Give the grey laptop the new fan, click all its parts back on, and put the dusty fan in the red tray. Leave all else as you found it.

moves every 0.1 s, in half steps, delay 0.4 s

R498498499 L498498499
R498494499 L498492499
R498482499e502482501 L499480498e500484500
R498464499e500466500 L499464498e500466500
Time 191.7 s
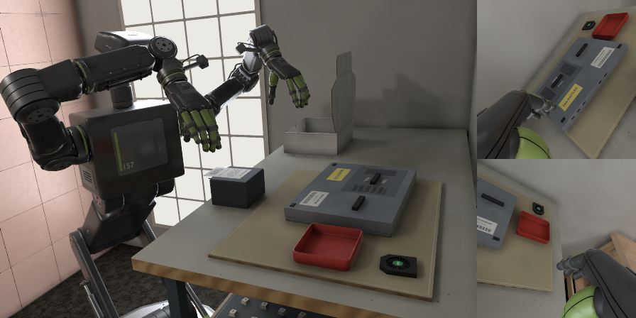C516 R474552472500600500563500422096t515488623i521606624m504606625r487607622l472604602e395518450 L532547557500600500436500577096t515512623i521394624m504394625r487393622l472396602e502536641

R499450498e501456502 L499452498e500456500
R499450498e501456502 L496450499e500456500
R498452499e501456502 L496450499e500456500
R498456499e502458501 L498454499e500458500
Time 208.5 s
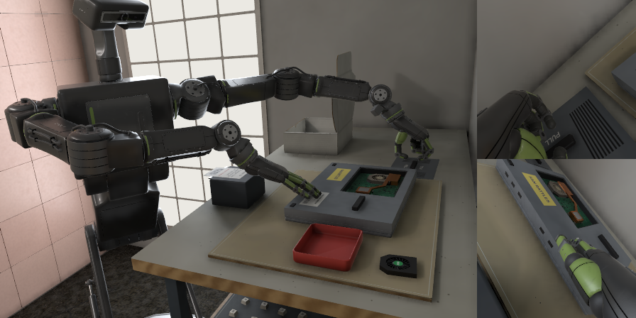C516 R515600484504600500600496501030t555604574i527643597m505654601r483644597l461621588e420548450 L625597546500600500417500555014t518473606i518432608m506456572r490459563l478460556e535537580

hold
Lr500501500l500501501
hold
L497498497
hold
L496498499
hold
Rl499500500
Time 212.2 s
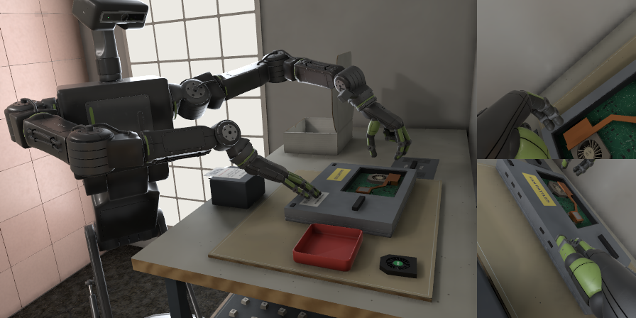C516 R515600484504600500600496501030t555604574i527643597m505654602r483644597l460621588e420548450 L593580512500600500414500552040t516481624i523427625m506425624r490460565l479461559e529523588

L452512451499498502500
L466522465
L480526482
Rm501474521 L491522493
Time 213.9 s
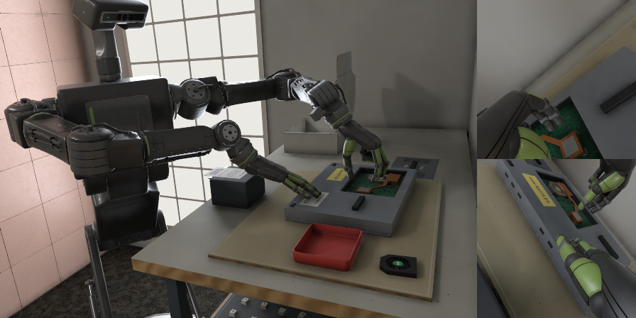C516 R515600484505600500600495501029t555604574i527643597m504653602r483644597l460621588e420548450 L572586490500600500413500549043t515482625i523424626m506424625r490460566l479461559e536538577

L500524500
Rm502476520 L500520500500498500500
L498512499
L498504499
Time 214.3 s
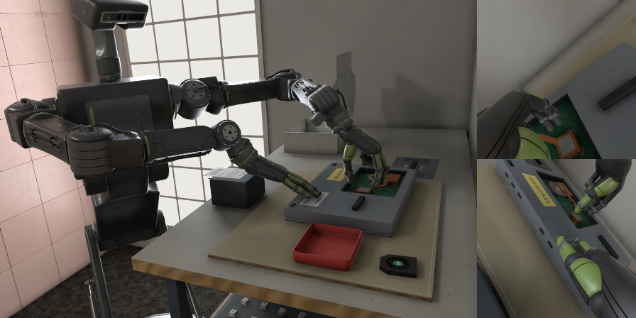C516 R515600484505600500600495501029t555604574i527643597m504653602r483644597l460621588e420548450 L573590490500600500413500549043t515482625i523424626m506424625r490460566l479461559e536538577

hold
Lt500493500i500506500m500505500
hold
Rl500499500 Li500507500m500505500
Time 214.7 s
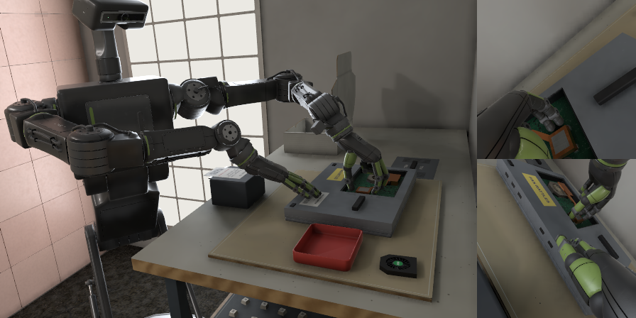C516 R515600484505600500600495501030t555604574i527643597m504653602r483644597l460621588e420548450 L573595490500600500413500548043t515482625i523424626m506424625r490460566l479461559e536539577

Lt500494500i500507500m500505500
Rm501475521 Lt500499500i500502500m500502500
Rl499504495 Lt501485496i499509498m500506498r500500499l500500499
Lt503471490i498515495m500513495r500500497l500500498
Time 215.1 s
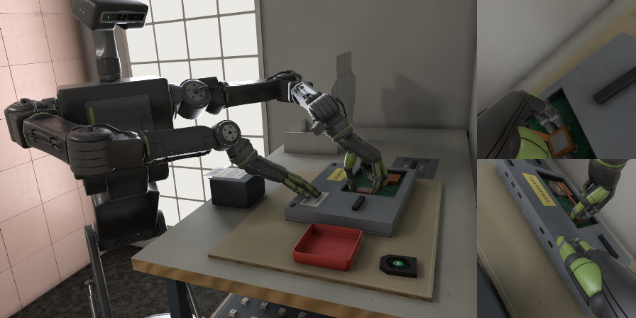C516 R515600484505600500600495501030t555604574i527643597m505654602r483644597l460621588e420548450 L573595490500600500413500549034t515477625i523428626m506427625r490460566l479461559e536539577

Lt505461482i498521492m499518492l501500497
Lt505462483r500500497
Rm501475520 Lt505462483i497523492m499519492r500500497l501499497
Li497523493r500500497
Rl500502497 Lr500500497l500500498
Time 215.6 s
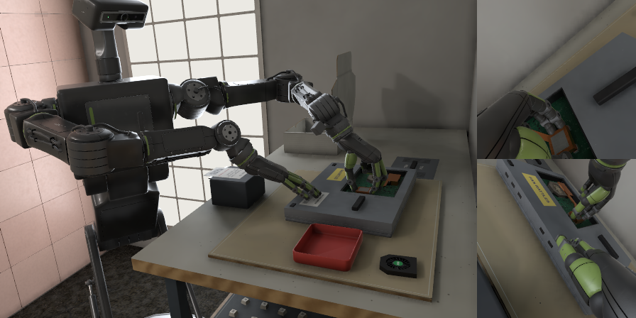C516 R515600484505600500600495501030t555604574i527643597m504654602r483644597l461620589e420548450 L573595490500600500413500548028t515474625i524430626m506430625r490460565l479461558e536539577

Lr500500497l500500498
hold
L498492499
L498488499r500499498l500499498
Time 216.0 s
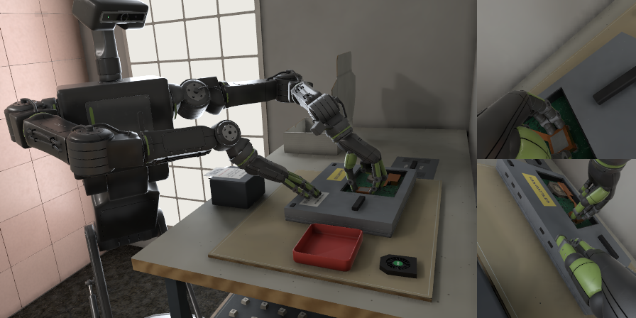C516 R515600484505600500600495501030t555604574i527643597m504653602r483644597l460621588e420548450 L573595490500600500413500549027t515473624i523431625m506430625r490460561l479460555e536539577

L498482499
L498478499499500498500
Rm502476519 L498476499t504464484r499499499l500499499
L500476500t504467484m500518493
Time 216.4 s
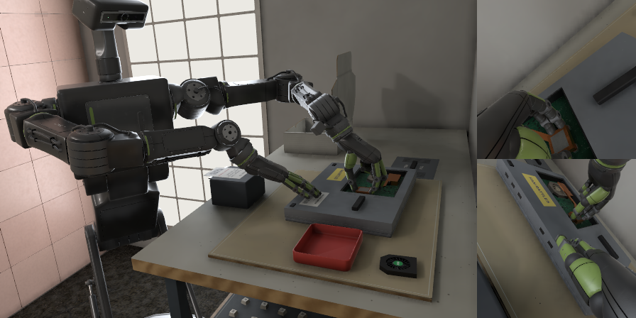C516 R515600484505600500600495501029t555604574i527643597m504653602r483644597l461620588e420548450 L573595490500600501413499548027t515473624i524430626m506430625r490460559l479460553e536539577

L500470500i497519493r499499499
L495478503t503484492i498512496m500510497r500498499
L498480501
L500476500t498514508i501498502m500496505r500502510l501502509
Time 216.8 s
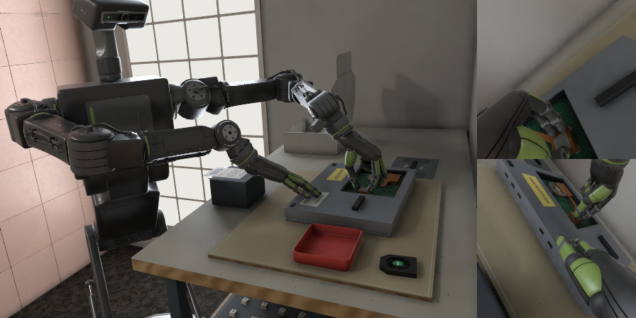C516 R515600484505600500600495501029t555604574i527643597m504653602r483644597l461620588e420548450 L573593490500600501412500548018t515467623i524435625m506432625r490459557l479459551e536539577

L500484500t498512508i501499502m500497505
Rm501476519 L498494499t499510506i501501501m500499503
Lt500501502i501503501m500503501
R498498499500500500500 Lt500497500i500504500m500505500
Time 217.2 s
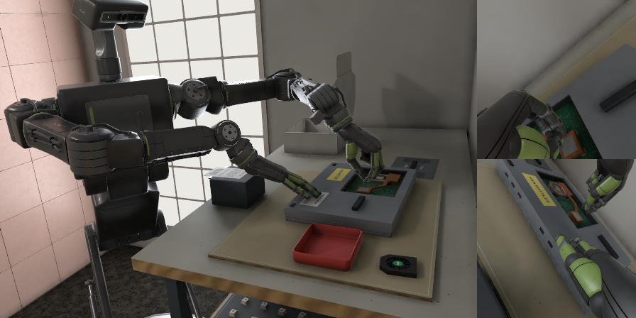C516 R515600484505600500600495501030t555604574i527643597m505653602r483644597l461620588e420548450 L573588490500600500412500548000t517449617i522443623m506446620r490457556l478459551e536538577

Li500505500m500504500
Rm501479515 Lt500494498i499504499m500503499
Rm500482513 Lt502480491i498510496m499509495r500500498l500500498
Rm500483512 Lt504467482i496516492m499515490r500500497l500500497
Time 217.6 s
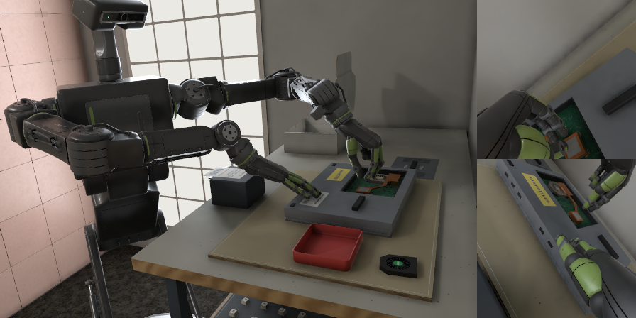C516 R515600484505600500600495501029t555604574i527643597m505653602r483644597l461621588e420548450 L573585490500600500413500548001t515460624i524444625m506445625r490460566l479461560e536538577

Rm499486510 Lt505465479i496517491m499517489r500500498l501500498
R491514502501500511500m499488509 L498500499t504476487i498510495m500509494
R489518501500502515500m499489508 L498502499t501504499i501493500m501491500r500500501l500500501
R489522501499502516500m500490508 L498504501t500528502i502479501m501477502r500500502l500500502
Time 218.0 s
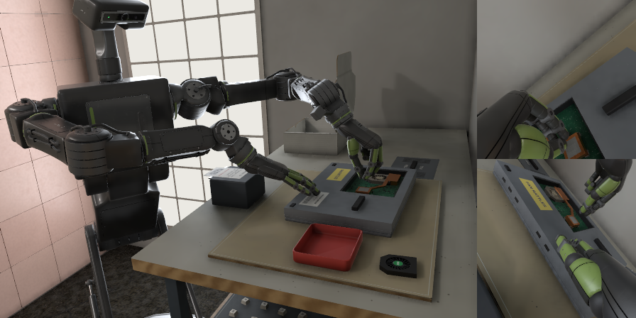C516 R516598483508600500600492502025t555604574i527643597m505644610r483644597l461621588e419548449 L573586490500600500413500548000t515456624i523448625m506448625r490460566l479461559e536538577

R490524499499502516500 L498504501t499533502i502478501m500476502
R490528497501500519500m500490509 L498506499i501482501m500482502
R492530498500500521500m500490509 L500506500t500512500r500500501
R492532498500502521500m500490510 L500506500
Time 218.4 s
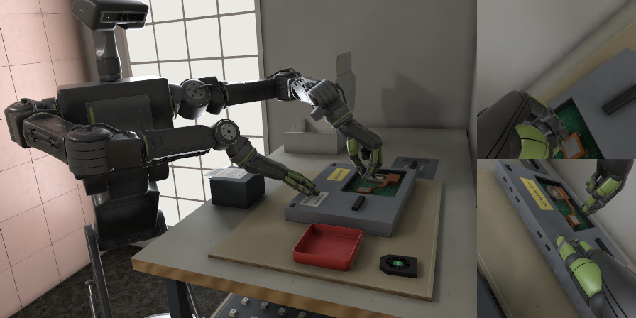C516 R516598484507600500600493501026t555604574i527643597m504647609r483644597l461621588e420548449 L573586490500600500413500548000t515451622i524446625m505448624r490460564l479461557e536538577

R492534498502502523500m501490511 L502506499500502500500i499500500
R495534496 L501508498t501500501
Rm501487514r499500500 L501508498
Rm501484516r499500500 Li500501499
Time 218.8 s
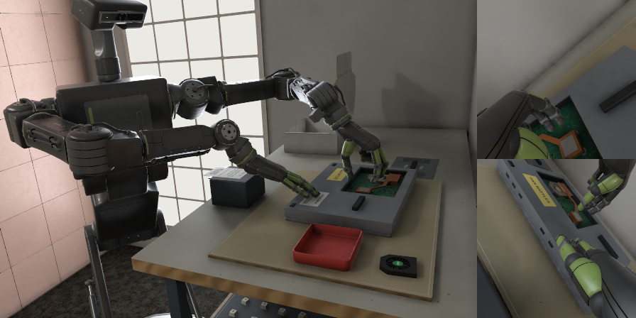C516 R515599484504600499600496501029t555604574i527643597m504652603r483644597l461621588e420547450 L572587490500600500413500549044t514483624i525424626m506424626r490460566l479461559e536538577

Lt500499500
Rm501483517r500500501
hold
Rm502482518r500499502l500499500
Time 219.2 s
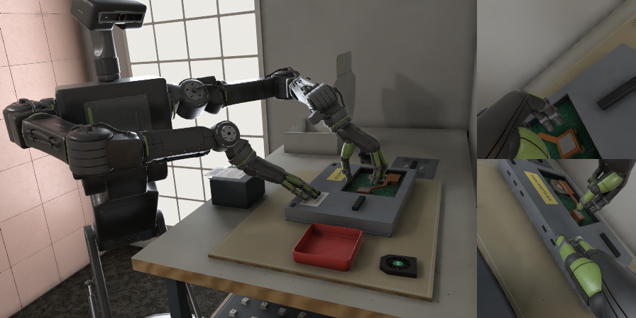C516 R514600484504600500600496501032t555604574i527644596m504657598r483645596l461621588e420548450 L572588490501600500413501549045t515483624i524423626m506423626r490460566l479461559e535537578

Rr500498503
Ri501499502m502481518r500497503 L503502497
Rm502480519l499504495
R495528496m502480519r500497503 L503502497
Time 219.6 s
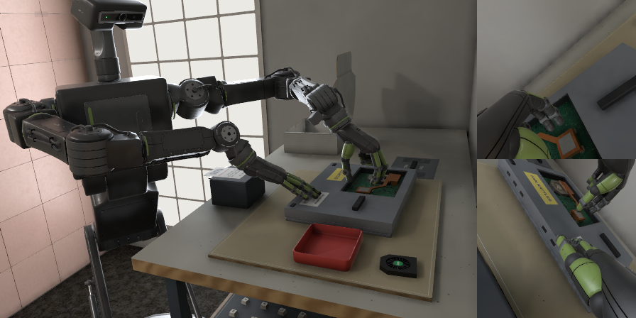C516 R514600484504600500600496501032t555604574i526644596m504657598r482647595l461621588e420548450 L572589490501600500413501549044t515483624i524424625m506423626r490460566l479461559e536537578

Ri501500500m502480519
Ri500500501m502479519
Rm502479520
Rm502478520 L502504499
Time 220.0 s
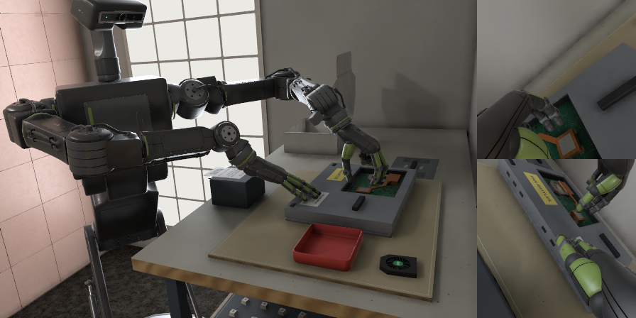C516 R515600484504600500600496501031t555604574i527644597m504656599r482646597l461619590e420548450 L572589490501600500413501549043t515483624i524424625m506423626r490460566l479461559e536538578

Rm502478520r501498503 L502514499
Ri499499501m502477521 L501522498
Ri499500500 L501526498499500502500
R493530496499500525500i499499501m503476521r500499501 L501524498
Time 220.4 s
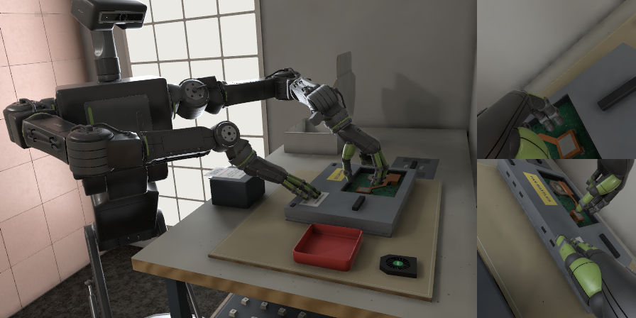C516 R515600484505600500600495501031t555604574i527644597m504655599r482645597l461621588e420548450 L572589490501600500413501549043t515483624i524424625m506423626r490460566l479461559e536538577

Ri500500499r500498502 L503522497
Rm503476521 L501518496
Ri500500498m503475521r500499501 L501510498502500501500
Lm501500500
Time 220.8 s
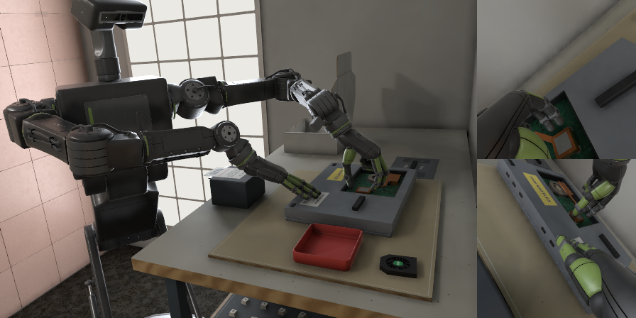C516 R515600484505600500600495501030t555604574i527643598m504655600r482645598l461621588e420548450 L573592490501600500413501549043t515483624i524424625m506423626r490460566l479461559e536538577

Ri499501497
Ri499501497m503475521r501499501 Lt500495500i500504500m501505500
Ri499502496 Lm500505500
Ri500503495m503474521 Li500504500m500505500
